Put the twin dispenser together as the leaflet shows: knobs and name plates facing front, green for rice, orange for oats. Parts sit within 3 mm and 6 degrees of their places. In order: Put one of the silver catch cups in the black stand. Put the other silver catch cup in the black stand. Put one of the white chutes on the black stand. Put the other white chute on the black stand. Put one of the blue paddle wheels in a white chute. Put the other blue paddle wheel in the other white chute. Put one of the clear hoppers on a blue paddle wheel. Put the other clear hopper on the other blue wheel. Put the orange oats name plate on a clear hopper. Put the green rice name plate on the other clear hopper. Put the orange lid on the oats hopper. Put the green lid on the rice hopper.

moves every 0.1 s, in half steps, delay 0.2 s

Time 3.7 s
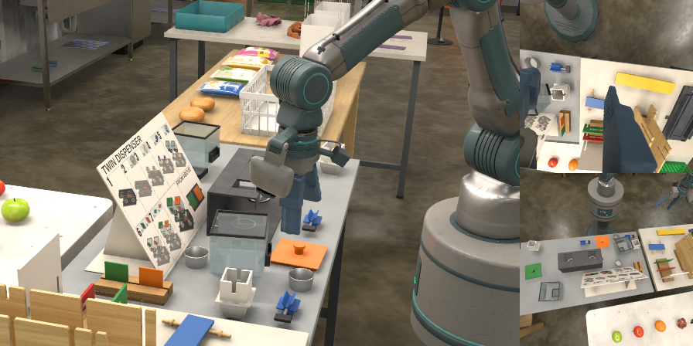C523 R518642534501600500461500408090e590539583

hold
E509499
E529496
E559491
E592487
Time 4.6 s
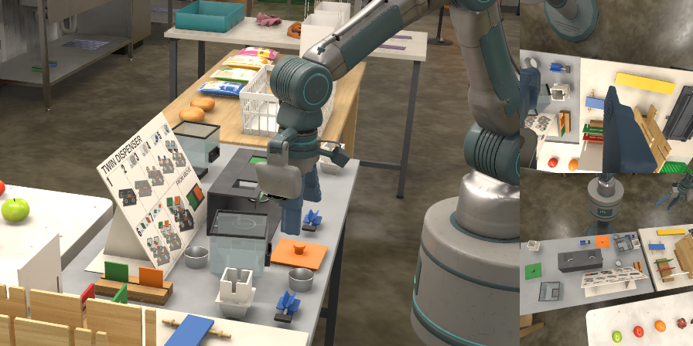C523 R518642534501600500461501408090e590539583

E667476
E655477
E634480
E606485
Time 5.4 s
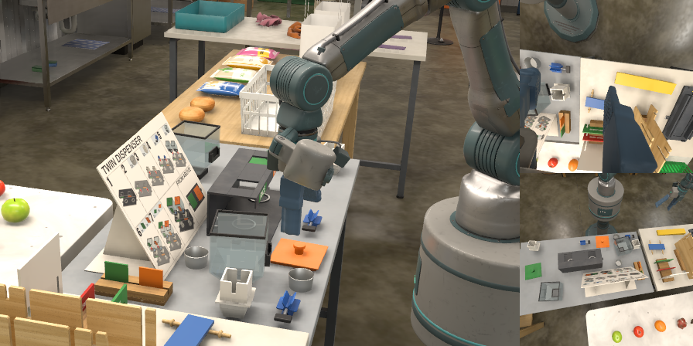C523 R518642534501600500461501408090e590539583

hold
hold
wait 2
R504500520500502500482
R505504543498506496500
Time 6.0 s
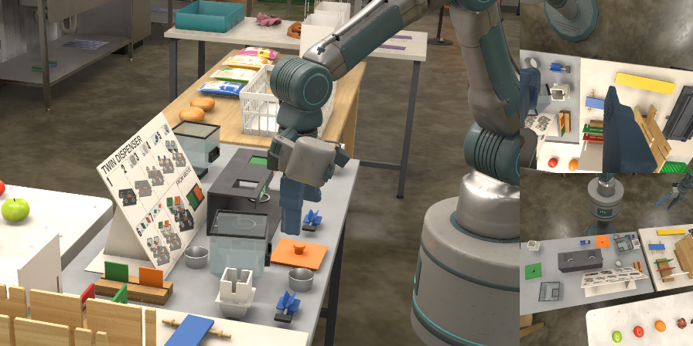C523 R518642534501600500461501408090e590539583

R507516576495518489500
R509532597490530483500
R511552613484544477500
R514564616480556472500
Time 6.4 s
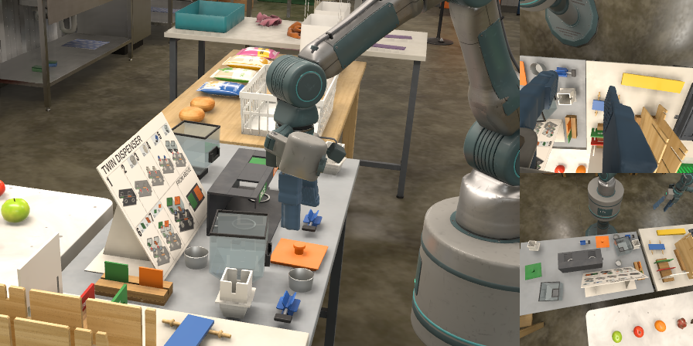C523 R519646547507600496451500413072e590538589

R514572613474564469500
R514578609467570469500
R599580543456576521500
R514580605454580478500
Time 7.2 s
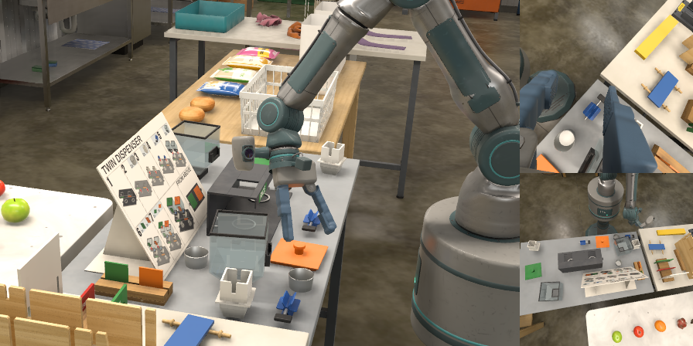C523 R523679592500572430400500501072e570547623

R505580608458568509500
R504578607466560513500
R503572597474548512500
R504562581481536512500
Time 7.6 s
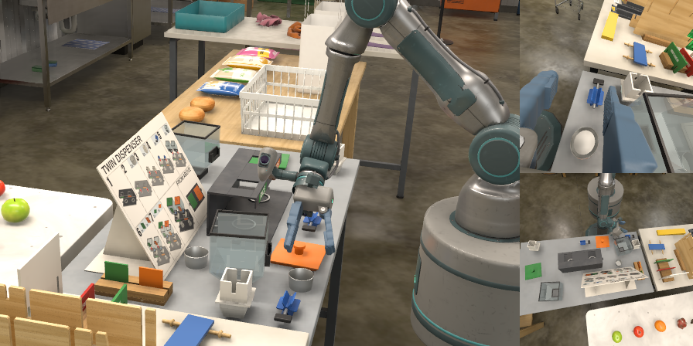C523 R524693612465551421409501541072e562566653

R502552555489522508500
R502540534495512503500
R500522514
hold
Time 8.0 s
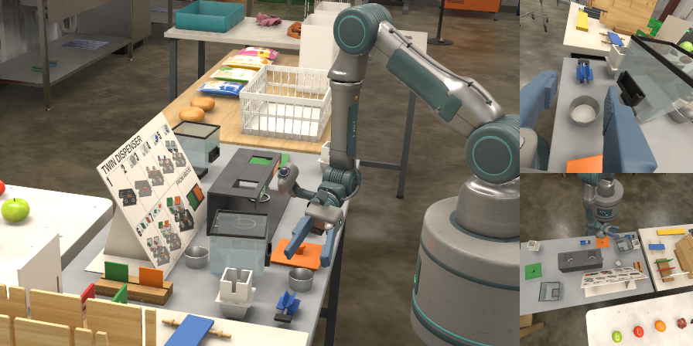C523 R525704625448541425418501557072e561583670

hold
hold
hold
hold
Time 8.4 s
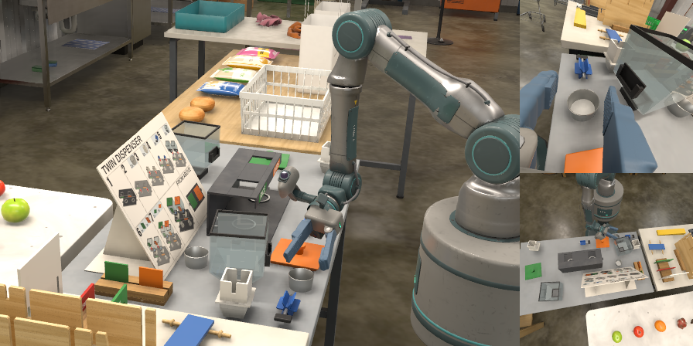C523 R524705625448541425418501557072e561584671

R502496496
hold
hold
R501498497
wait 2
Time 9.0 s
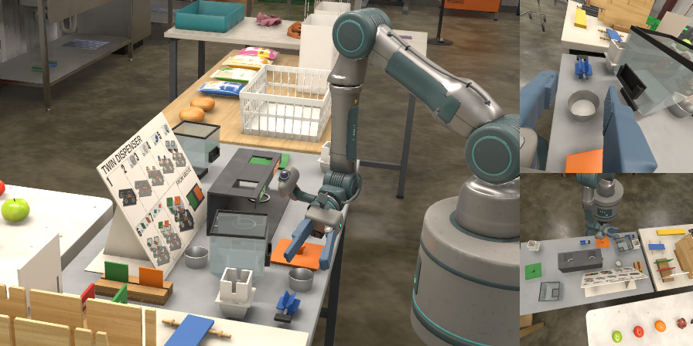C523 R525705625448541425418501557072e561583671

R499514496499502503500
R497532492
R500544490499502503500
R506540491
R505524494
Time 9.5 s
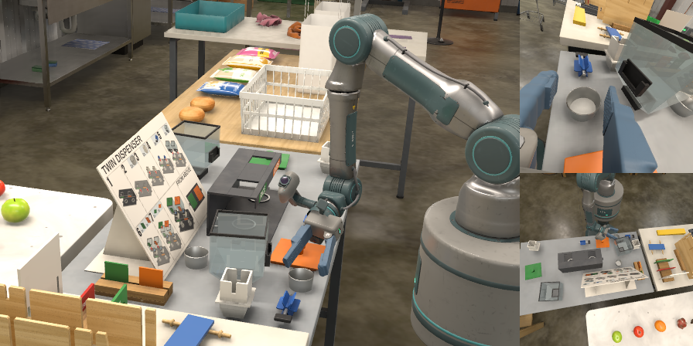C523 R524710624447540425418500558072e559589672

R503508498
hold
R502498499502500499460
R500498497500500500460
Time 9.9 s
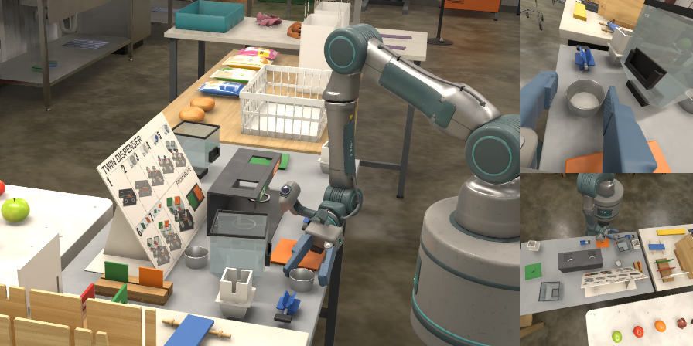C523 R525714623447540426419500558072e558593673

R500498497500500500460
R502498499500500500460
R502498499502500499490
R502498499500500500490
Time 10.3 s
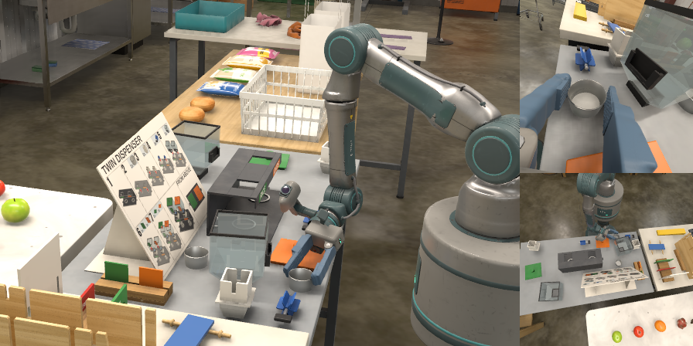C523 R525714623447540426419500558055e558593673

R502498499500500500490
hold
hold
hold
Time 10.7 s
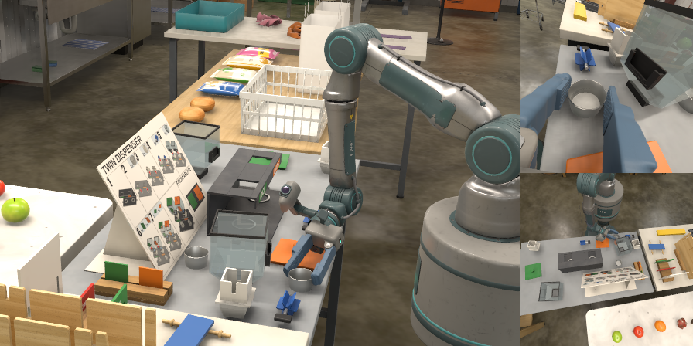C523 R525714623447540426419500558055e558593673

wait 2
R500480497
R501462502
R503450515
R505450535500504500500
R503452574500520500500
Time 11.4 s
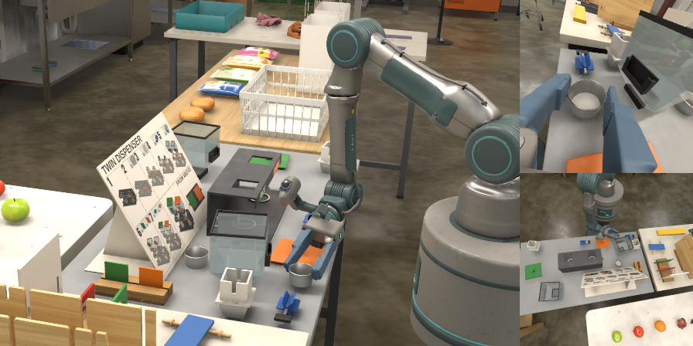C523 R525707625446541426419500558055e560587672

R501458608498538501500
R500468632498556501500
R496476643500568500500
R487484647501578501500
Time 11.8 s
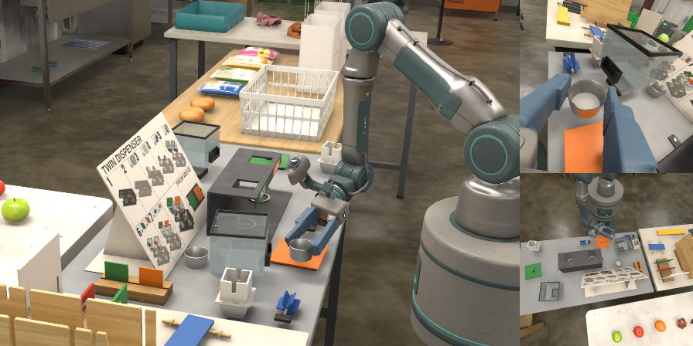C523 R525700644431540440434500575055e573579679

R482492648502584501500
R477506647500584500500
R473514645500578500500
R467522624502564498500
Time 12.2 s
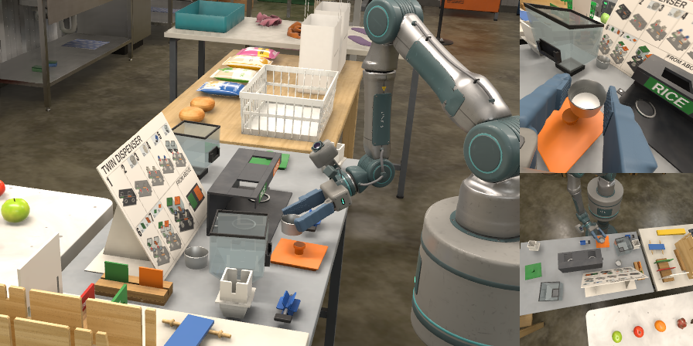C523 R522699674410540484483501599055e581578684

R464524598502550498500
R463524564502534500500
R466520536502522500500
R478510514
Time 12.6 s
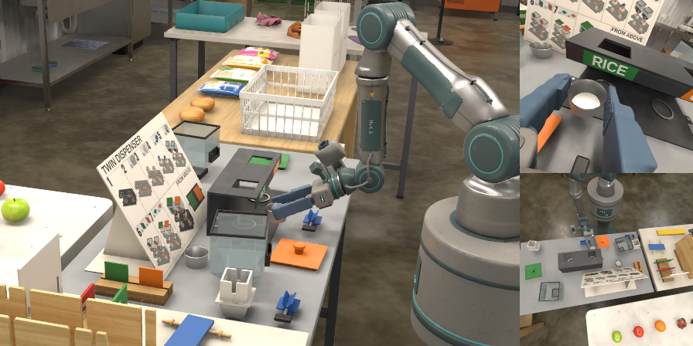C523 R516704695410540516518501598055e575583683

R490502502
R500498498
hold
hold
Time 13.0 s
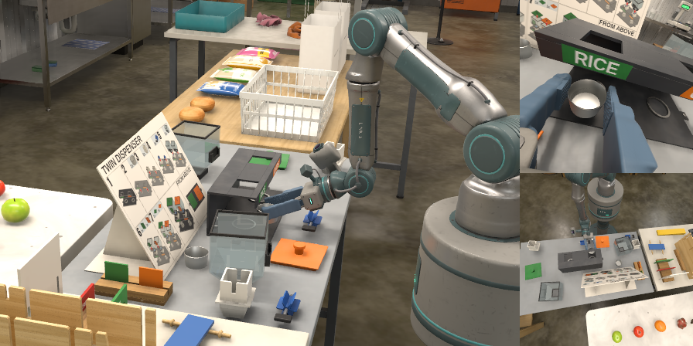C523 R513705697411540521523500597055e572584682

R488502501
R475506506
R463510508
R463510508
R463512508
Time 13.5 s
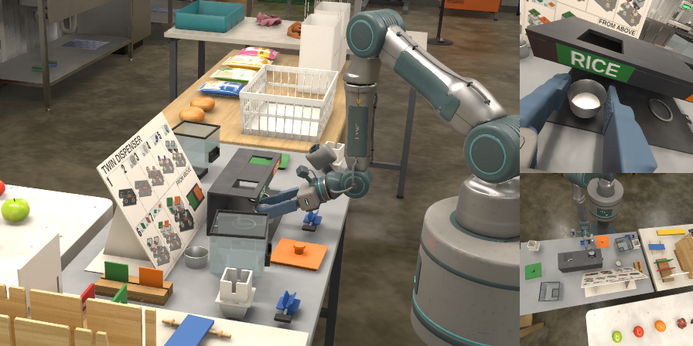C523 R507707699411540521522500597055e570586681

R462510506
R462508506
R468506505
R480504502
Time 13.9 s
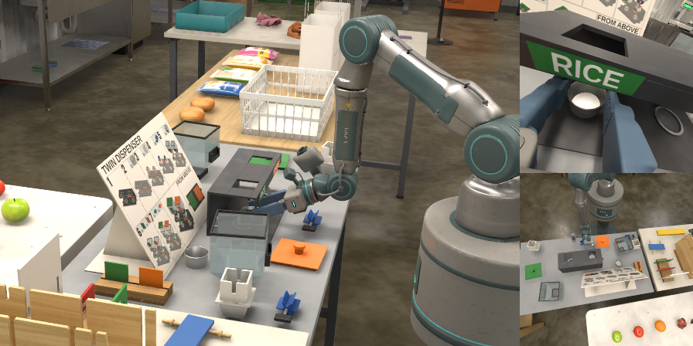C523 R501710701411540521522500597055e566589679

R494502501
R500504500
R502506500
R502506498
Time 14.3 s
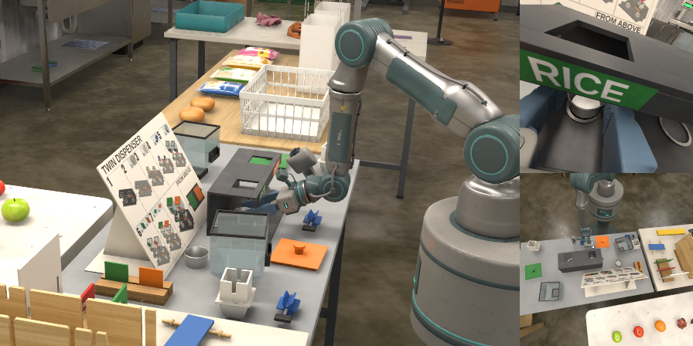C523 R498711702411540521522500597055e564591679

R502504498
R502502498
hold
hold
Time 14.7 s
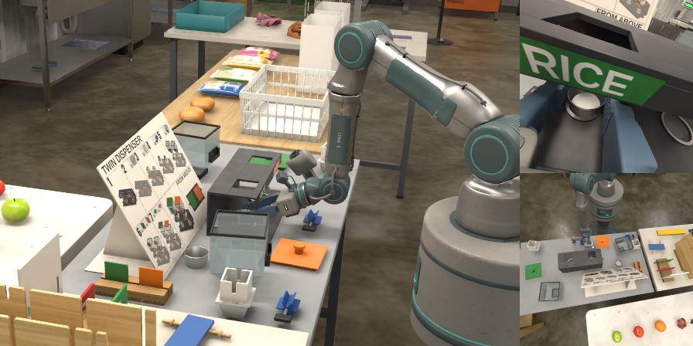C523 R498712702411540521522500597055e564592679

R502498498500500500510
hold
hold
hold
hold
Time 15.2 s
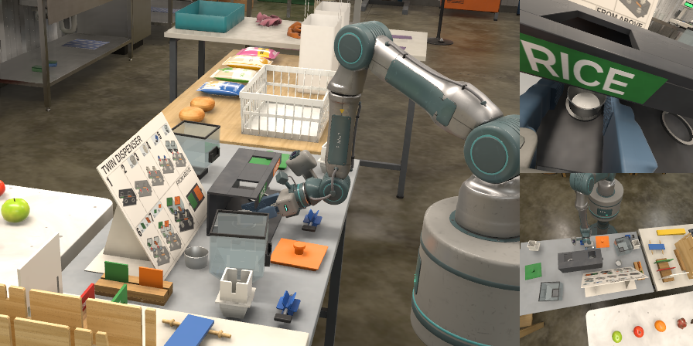C523 R498713702411540521522500597066e564592679

R502496500
R503496503
hold
hold
hold
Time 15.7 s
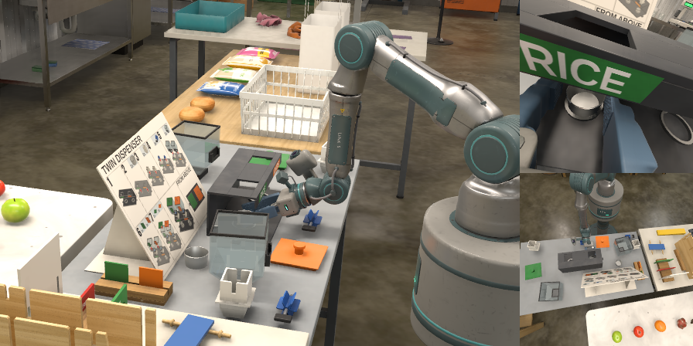C523 R498712702411540521522500597066e565592680

R517490494
R535484490
R552476486
R558472485500500500500
R562472486
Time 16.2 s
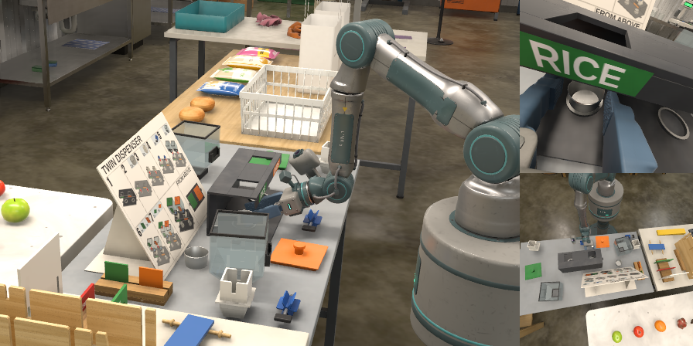C523 R503711701411540521522500597066e567589681

R562470484500498500507
R563468481500492498500
R558458477499480496500
R541442469498466492500
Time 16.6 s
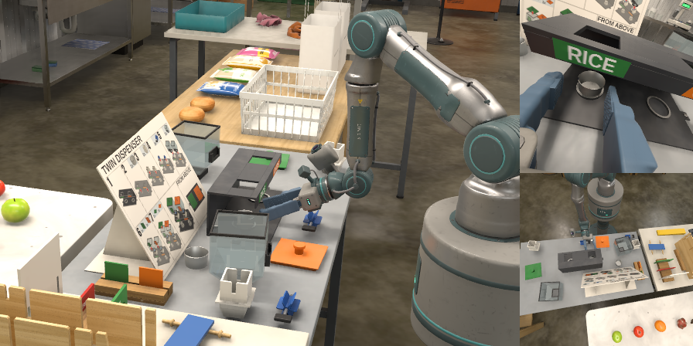C523 R515705698411541520522500598067e575583684

R518424462500454488500
R487416455502440484500
R463418451504428482500
R446428447506420480500
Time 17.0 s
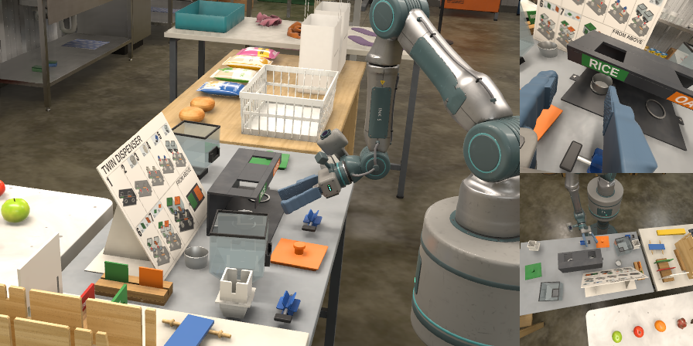C523 R521693692411546498498500600073e587567680

R438438446509416479500
R433450444514410480500
R430458441518404480500
R429472438521402483500
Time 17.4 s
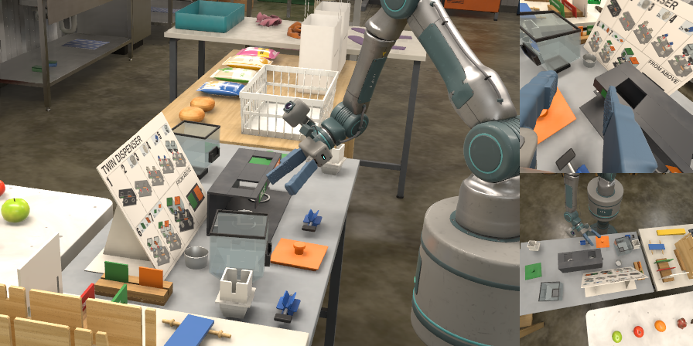C523 R511680682432558456445500584073e583561671

R430482436523400487500
R432494434525400491500
R434504434526402496500
R437516434525402501500
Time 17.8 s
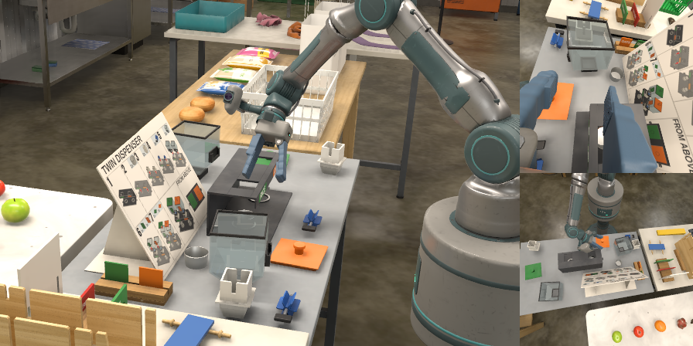C523 R496675670480572434404500529073e564571663

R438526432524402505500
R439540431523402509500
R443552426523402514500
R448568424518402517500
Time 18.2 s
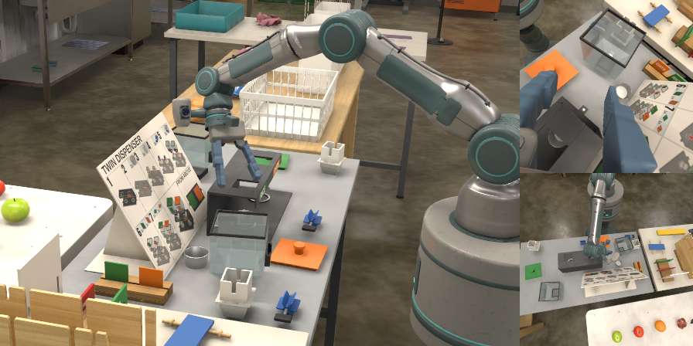C523 R483679657522583449408500461073e545589650

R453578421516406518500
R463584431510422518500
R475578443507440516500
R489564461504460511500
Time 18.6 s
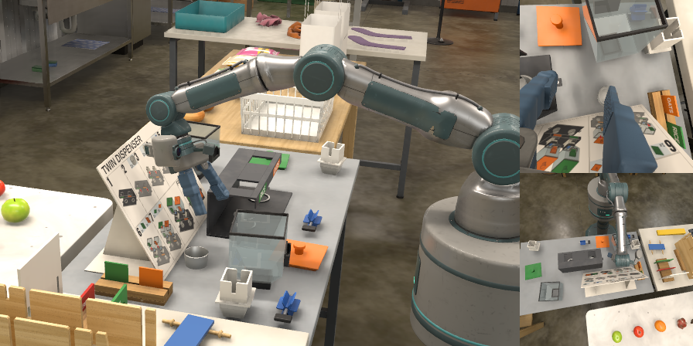C523 R472694642537591481452501412073e535602632

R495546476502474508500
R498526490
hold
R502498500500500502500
